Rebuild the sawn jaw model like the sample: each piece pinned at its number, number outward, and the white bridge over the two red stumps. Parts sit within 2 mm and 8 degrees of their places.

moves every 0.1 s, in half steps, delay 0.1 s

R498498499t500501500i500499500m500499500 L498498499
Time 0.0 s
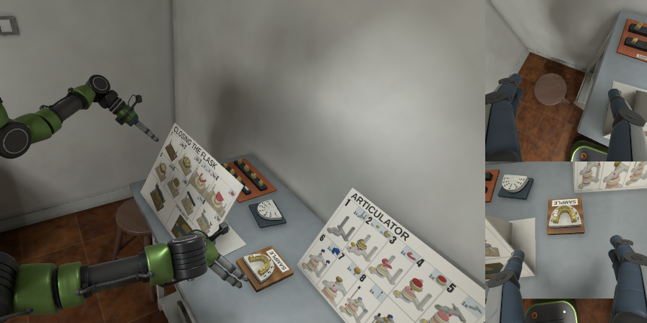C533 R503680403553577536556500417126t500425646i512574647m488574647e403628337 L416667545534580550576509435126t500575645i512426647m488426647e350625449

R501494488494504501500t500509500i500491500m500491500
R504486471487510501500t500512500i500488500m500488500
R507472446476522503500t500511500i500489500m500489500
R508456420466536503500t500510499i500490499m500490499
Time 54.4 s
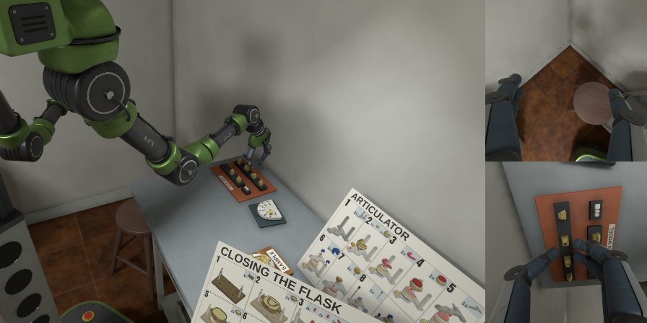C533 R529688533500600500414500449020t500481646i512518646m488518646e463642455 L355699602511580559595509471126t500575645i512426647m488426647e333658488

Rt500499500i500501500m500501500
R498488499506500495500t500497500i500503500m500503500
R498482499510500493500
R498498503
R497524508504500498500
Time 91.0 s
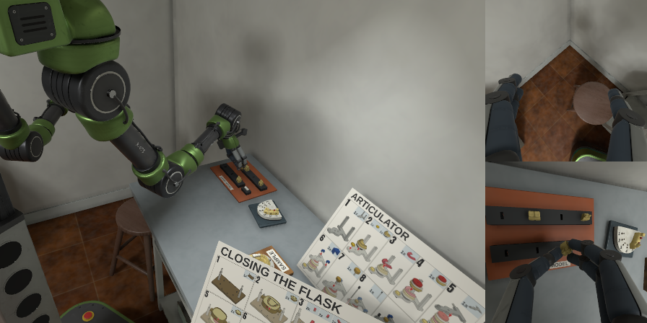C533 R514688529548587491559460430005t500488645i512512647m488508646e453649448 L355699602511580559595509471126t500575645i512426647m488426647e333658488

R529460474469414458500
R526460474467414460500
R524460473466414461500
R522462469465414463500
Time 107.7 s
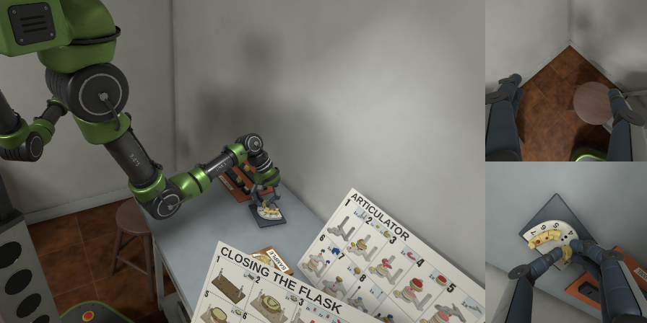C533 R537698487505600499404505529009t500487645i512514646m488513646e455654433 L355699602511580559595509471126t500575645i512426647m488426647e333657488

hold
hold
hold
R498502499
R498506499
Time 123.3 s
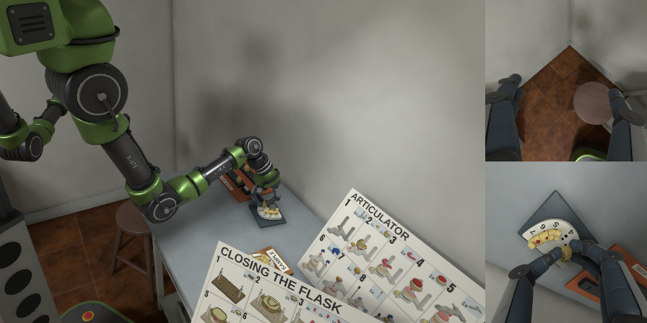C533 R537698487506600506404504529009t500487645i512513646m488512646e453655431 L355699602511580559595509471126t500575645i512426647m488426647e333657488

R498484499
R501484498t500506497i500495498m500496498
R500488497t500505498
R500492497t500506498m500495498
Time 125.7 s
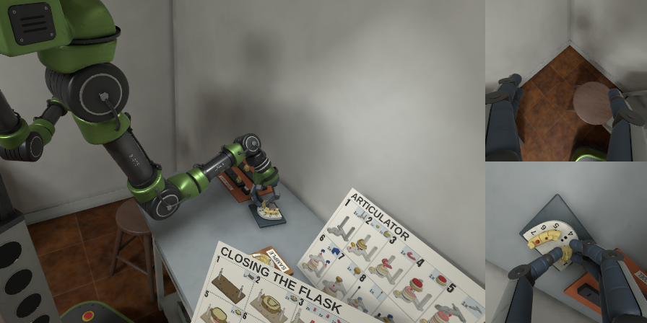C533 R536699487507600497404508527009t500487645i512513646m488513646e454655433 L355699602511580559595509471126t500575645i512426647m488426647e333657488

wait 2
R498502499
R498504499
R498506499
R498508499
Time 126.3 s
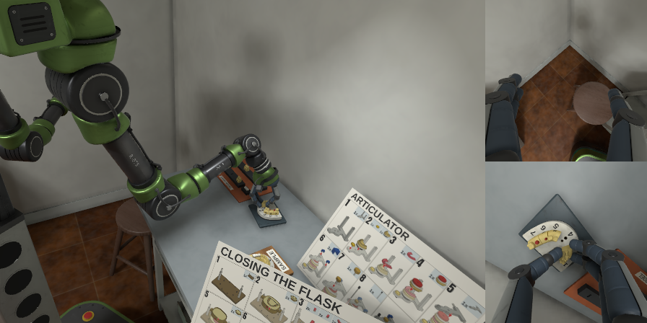C533 R536699487507600497404508527009t500487645i512513646m488513646e454655433 L355699602511580559595509471126t500575645i512426647m488426647e333657488

hold
R500506497
hold
hold
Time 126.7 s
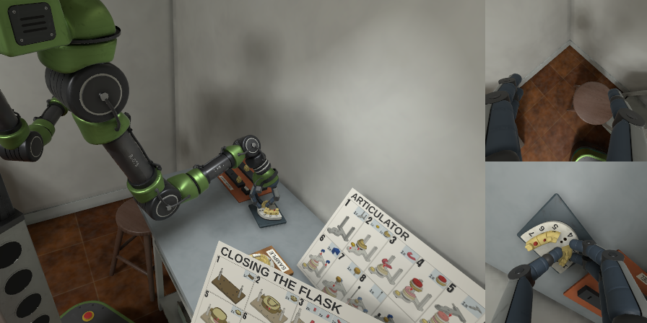C533 R536700487507600497404508527009t500487645i512513646m488513646e454655433 L355699602511580559595509471126t500575645i512426647m488426647e333657488

Rt500506498m500495498
Ri500494498m500494498
hold
R500498497
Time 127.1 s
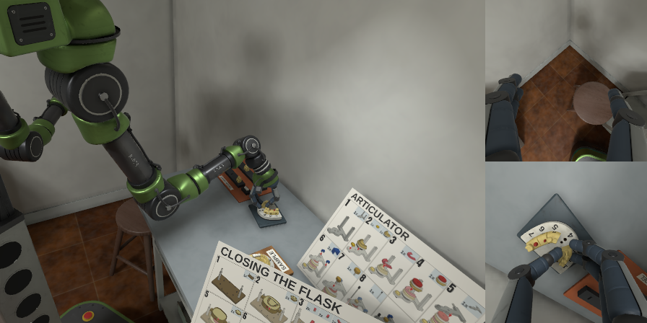C533 R536700487507600497404508527009t500487645i512513646m488513646e454655433 L355699602511580559595509471126t500575645i512426647m488426647e333657488

Rt500507498
hold
R500500500
hold
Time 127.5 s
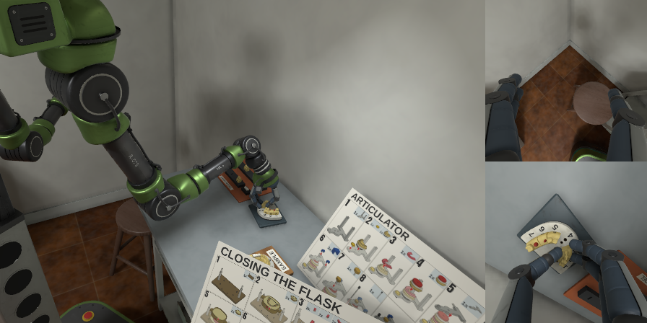C533 R536700487507600497404508527009t500487645i512513646m488513646e454655433 L355699602511580559595509471126t500575645i512426647m488426647e333657488

hold
Ri500495498m500495498
Rt500503499i500498499m500498499
Rt500499500i500501500m500501500
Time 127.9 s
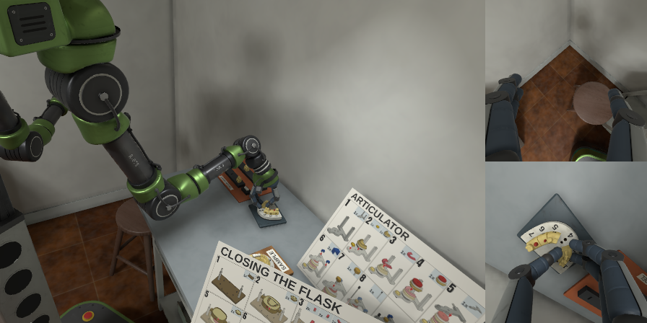C533 R536700487507600497404508527009t500487645i512513646m488513646e454655433 L355699602511580559595509471126t500575645i512426647m488426647e333657488

Rt500498500i500502500m500502500
Rt500497500i500503500m500503500
Rt500497500i500504500m500504500
hold
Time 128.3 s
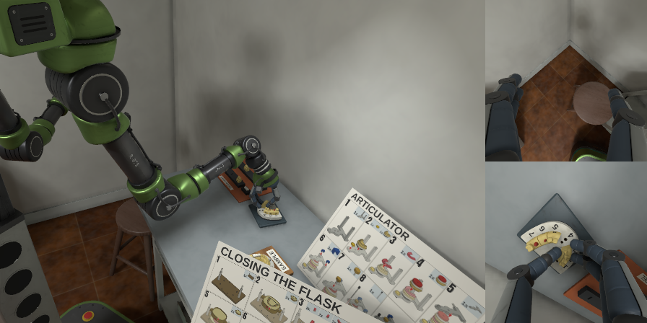C533 R536700487507600497404508527014t500484645i512515646m488514645e454655433 L355699602511580559595509471126t500575645i512426647m488426647e333657488

Rm500503501
Rm500503501
R500494497i500502501
R500486497m500503501
R500474497i500499500
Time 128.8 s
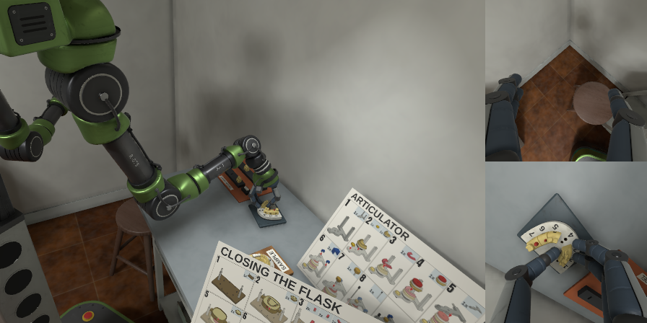C533 R536700487507600497404508527019t500482646i512518646m488518646e454655433 L355699602511580559595509471126t500575645i512426647m488426647e333658488

R498462499t500499500i500499500m500501500
R497458505503494495500
R492460514510486490500
R488470531518468478500i500501501
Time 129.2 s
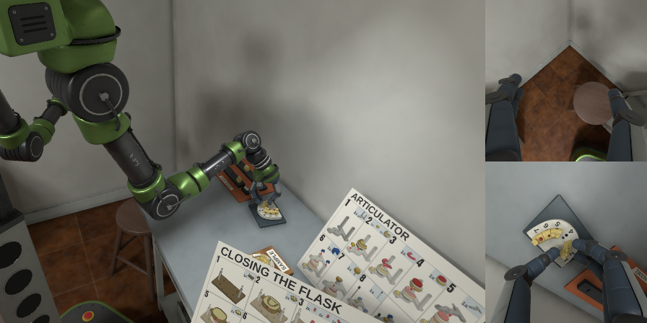C533 R536694488509600499404509525020t500481646i512517646m488519646e453655433 L355699602511580559595509471126t500575645i512426647m488426647e333657488

R482478549526450464500
R476484564532436454500
R472486574534428448500
R469488588535424447500
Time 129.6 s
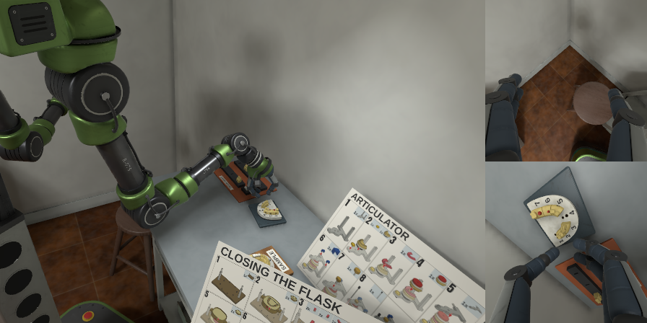C533 R534692497527595517404527499021t500481646i512519647m488519646e444659425 L355699602511580559595509471126t500575645i512426647m488426647e333658488

R467490602534424448500
R463494618527432458500
R462496633517442473500
R462498643499458494500
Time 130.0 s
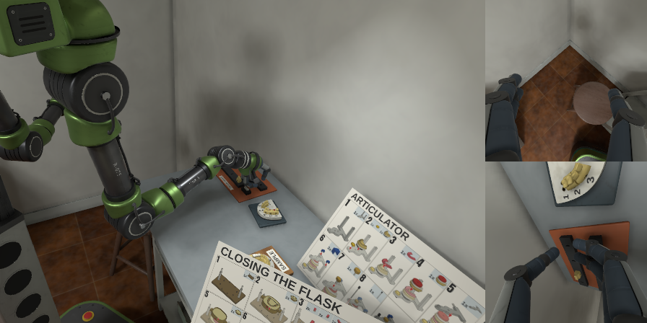C533 R529690514537583542418550472021t500481646i512519647m488519646e439660420 L355699602511580559595509471126t500575645i512426647m488426647e333657488

R466500648477474515500
R468504642454486534500
R471506634436494548500
R474508612431498549500
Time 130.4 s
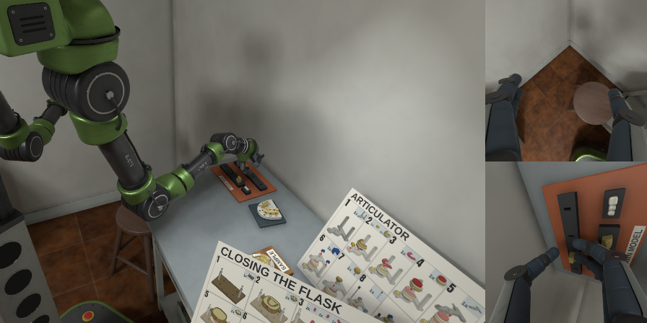C533 R525692536522593530417534455021t500481646i512519647m488519646e450653440 L355699602510580559595509471126t500575645i512426647m488426647e333657488

R477508587436498545500
R482512556452496532500
R489514526472498519500
R494514508
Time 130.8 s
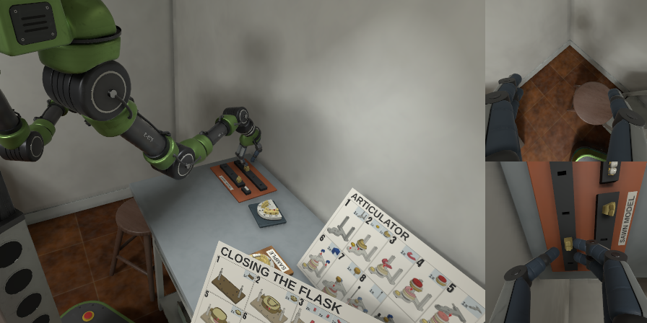C533 R522694547501600502414502449021t500481646i512519647m488519646e461638462 L355699603511580559595509471126t500575645i512426647m488426647e333658488

hold
hold
hold
hold
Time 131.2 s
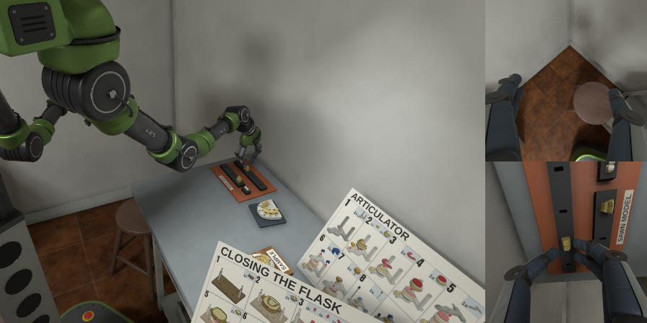C533 R522696547500600500414500449021t500481646i512519647m488519646e462637464 L355699602511580559595509471126t500575645i512426647m488426647e333658488

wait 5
R500496497
hold
hold
hold
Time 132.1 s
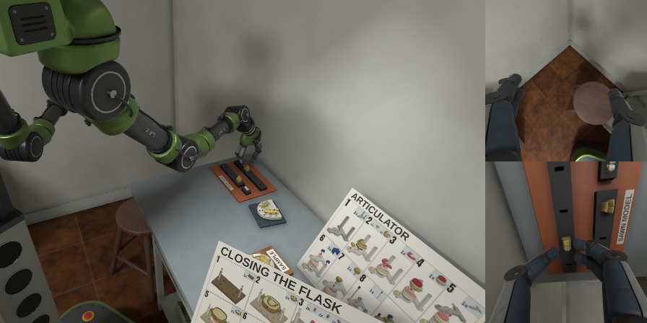C533 R522695547500600500414500449021t500481646i512519647m488519646e462637464 L355699602511580559595509471126t500575645i512426647m488426647e333658488

R500500497t500499500
R500508497t500497500i500502500m500502501
R500518497
R500526497
R500530497499500502500m500501500
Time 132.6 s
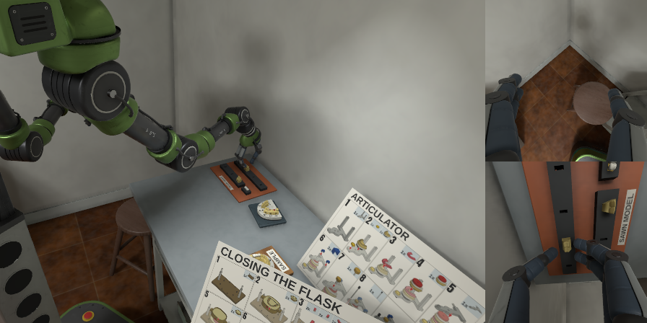C533 R522698547500600500414500449025t500478646i512520647m488520647e462637464 L355699602511580559595509471126t500575645i512426647m488426647e333658488

R500528497
R500520497
R500514497
hold
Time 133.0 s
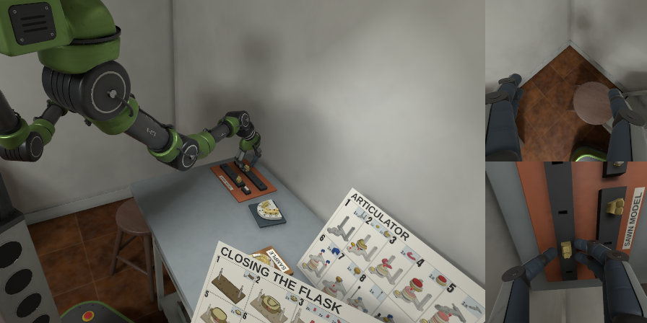C533 R522702547499600500414499449026t500478646i512520647m488521647e463636464 L355699602511580559595509471126t500575645i512426647m488426647e333658488

R498504499
hold
hold
hold
Rt500505500i500495500m500495500
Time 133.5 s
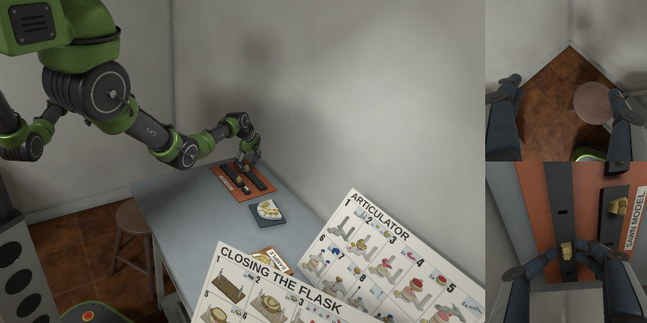C533 R522702547500600500414499449026t500478646i512520647m488521647e463636464 L355699602511580559595509471126t500575645i512426647m488426647e333658488

Ri500494500m500494500
Rt500505500i500494500
Rt500503500i500498500m500498500
Rt500504499i500496499m500497499
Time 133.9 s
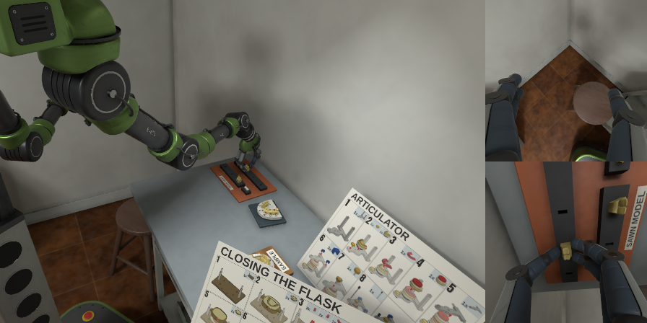C533 R522702547500600500414499449015t500483646i512515647m488515647e463636464 L355699602511580559595509471126t500575645i512426647m488426647e333658488

Rt500503500i500498500m500497500
Rt500503499i500497499m500497499
Rt500506498i500495498m500495498
Rt500508496i500493497m500494497
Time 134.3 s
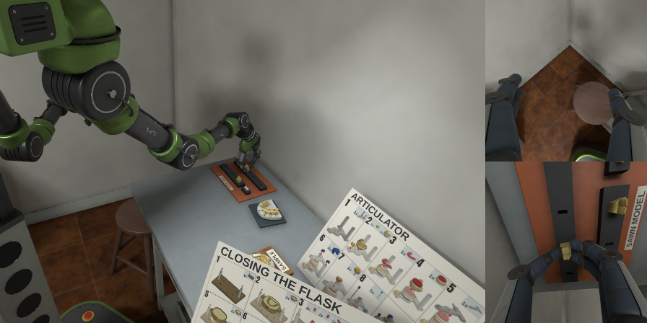C533 R522702547500600500414499449012t500485645i512514647m488514647e463636464 L355699602511580559595509471126t500575645i512426647m488426647e333658488

R500494497t500507497i500494498m500495498
R500488497t500507497i500494498m500494498
R500480497t500507497i500493498
R500476497
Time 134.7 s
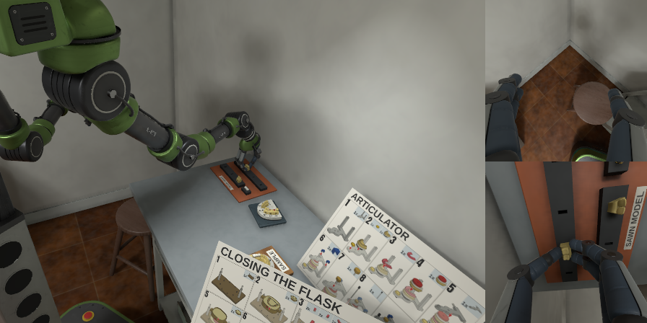C533 R522701547500600500414499449010t500486645i512513646m488514646e462636464 L355699602511580559595509471126t500575645i512426647m488426647e333658488

R500478497
R500480497
hold
hold
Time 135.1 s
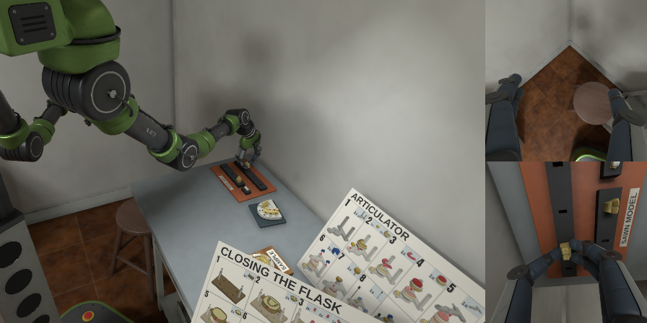C533 R521698547499600500414499449010t500486645i512513647m488513646e462636464 L355699602511580559595509471126t500575645i512426647m488426647e333658488

hold
hold
R500478493504502498500
R502462487512504494500
R509454467532512486500
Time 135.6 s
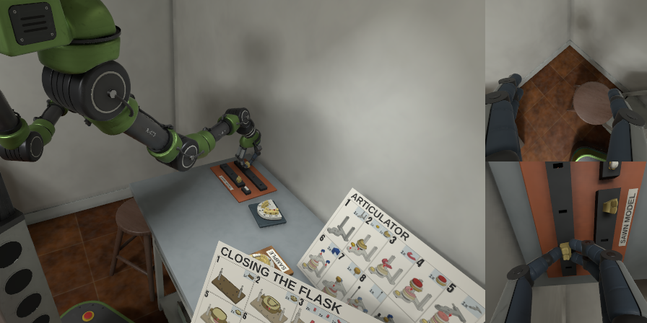C533 R522697547500600501414500449010t500486645i512513647m488513646e462637463 L355699603511580559595509471126t500575645i512426647m488426647e333658488

R517456441553520477500
R527464414570526471500
R532470393580530471500
R538476377575536477500
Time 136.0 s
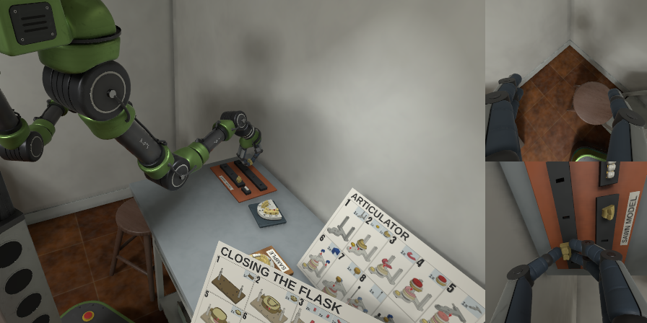C533 R525691540513596525411522461010t500486645i512513647m488513646e453652443 L355699603511580559595509471126t500575645i512426647m488426647e333658488

R542480368566544490500
R546486370547556506500
R545490378530568524500
R542494393512578538500
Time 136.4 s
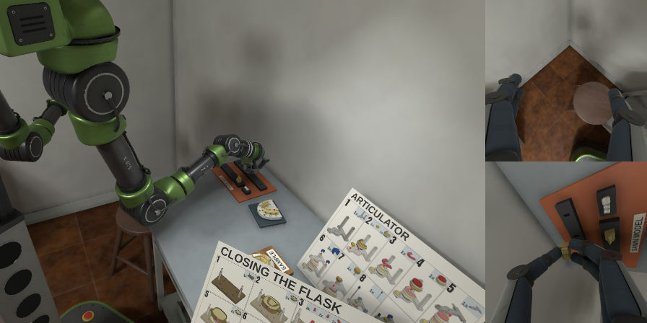C533 R531688521527582550407535493010t500486645i512513647m488513646e444658426 L355699602511580559595509471126t500575645i512426647m488426647e333657488

R539496407499582546500
R534498421490586549500
R530500430483586552500
R527500438477586550500
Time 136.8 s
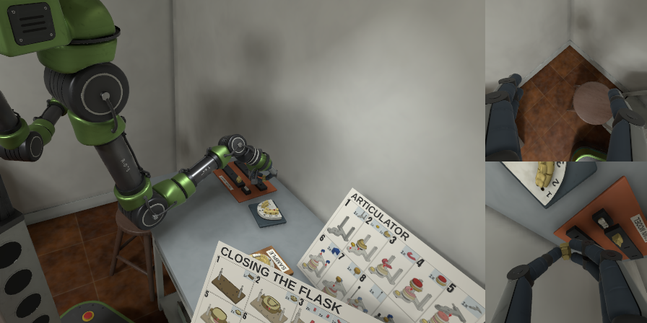C533 R537688507527588540407513533010t500486645i512513647m488513646e449657430 L355699602511580559595509471126t500575645i512426647m488426647e333657488

R523502443473586552500
R523504447467584550500
R522506452462580549500
R519512460463568542500
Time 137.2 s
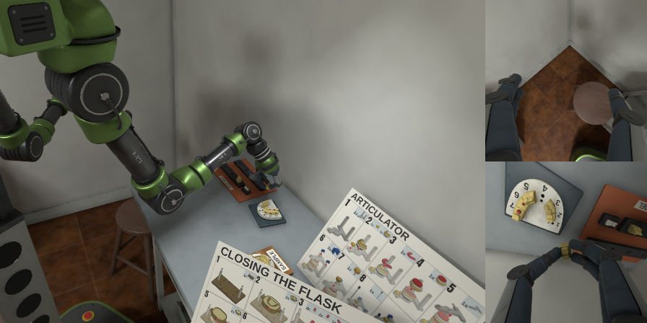C533 R540689498515597518429498570010t500486645i512513647m488513646e462649441 L355699602511580559595509471126t500575645i512426647m488426647e333657488

R514518466468552534500
R506522477478532521500
R503520485
R500514493
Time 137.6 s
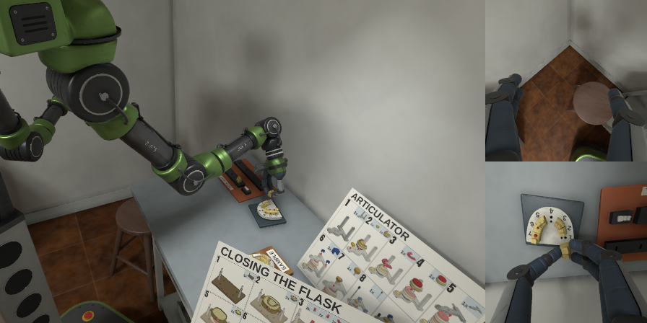C533 R543692493500600501451499587010t500486645i512513647m488513646e471642448 L355699603511580559595509471126t500575645i512426647m488426647e333658488

hold
hold
hold
hold
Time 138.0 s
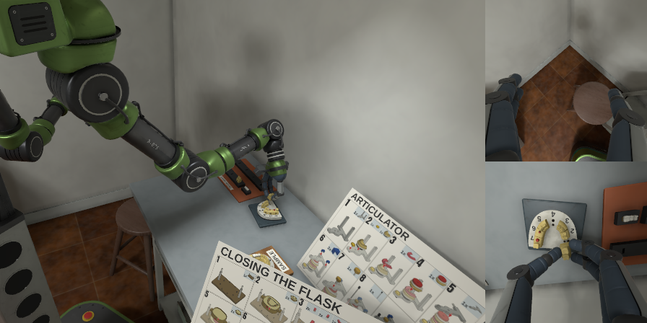C533 R543694492499600499452500588010t500486645i512513647m488513646e472641449 L355699602511580559595509471126t500575645i512426647m488426647e333658488

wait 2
R498506499503502500500
R498512499504502501500
R498518499
R498516499
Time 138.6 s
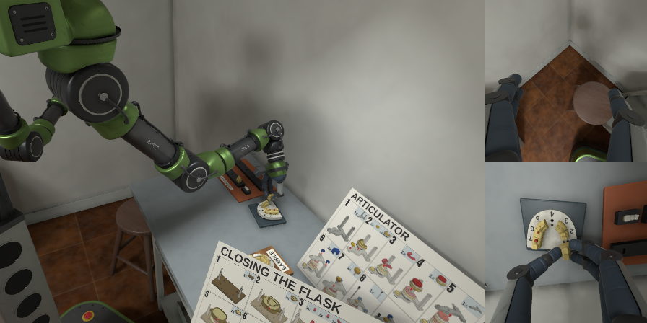C533 R543695492499600501453499588010t500486645i512513647m488513646e472642448 L355699602511580559595509471126t500575645i512426647m488426647e333658488

R498512499
R497508498
R497506498
hold
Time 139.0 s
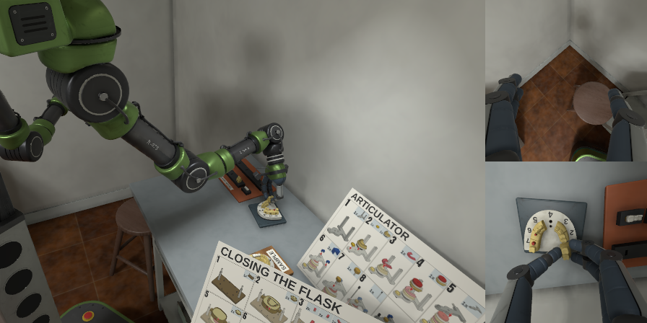C533 R542697492499600501453498588010t500486645i512513647m488513646e471642448 L355699602511580559595509471126t500575645i512426647m488426647e333658488

R497502498
R500502497
R500504497
R500504497
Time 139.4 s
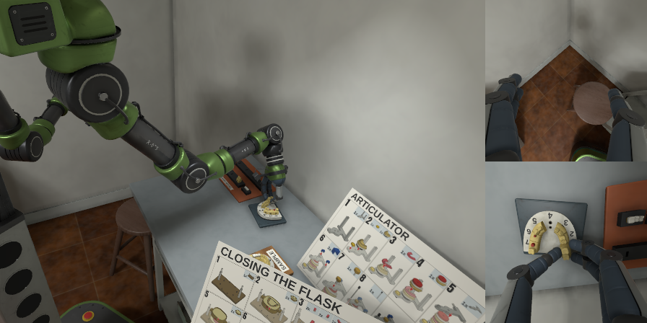C533 R542698492499600501453498588010t500486645i512513647m488513646e471642448 L355699602511580559595509471126t500575645i512426647m488426647e333658488

hold
hold
hold
R498500499
R498502499t500507498i500492497m500493498
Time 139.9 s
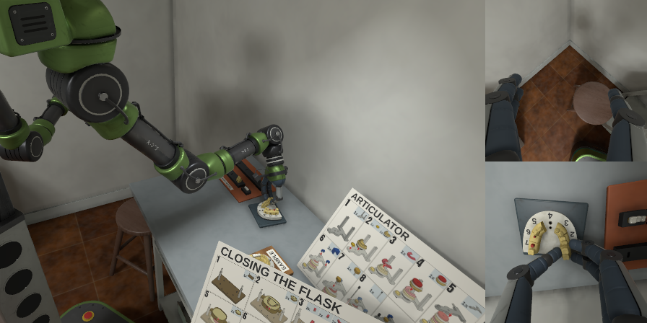C533 R542698492499600501453498588010t500486645i512513647m488513646e471642448 L355699602511580559595509471126t500575645i512426647m488426647e333658488

R498506499
R498506499
R498506499
R498506499
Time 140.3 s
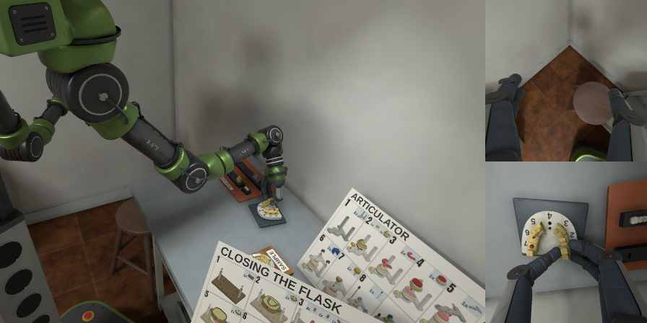C533 R542699492499600501453498588010t500485645i512512646m488513646e471642448 L355699602511580559595509471126t500575645i512426647m488426647e333658488

Ri500494497m500495498
hold
hold
hold
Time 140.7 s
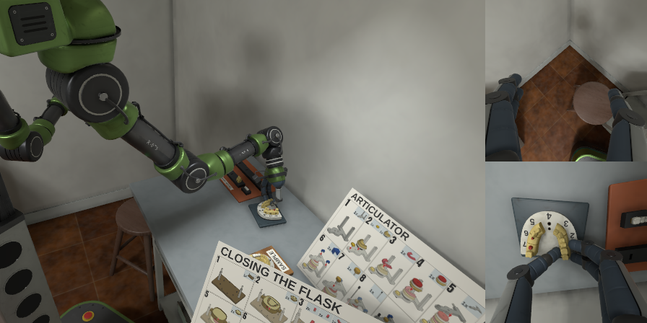C533 R542700492499600501453499588010t500485645i512512646m488513646e471642448 L355699602511580559595509471126t500575645i512426647m488426647e333658488

hold
hold
R498500499
hold
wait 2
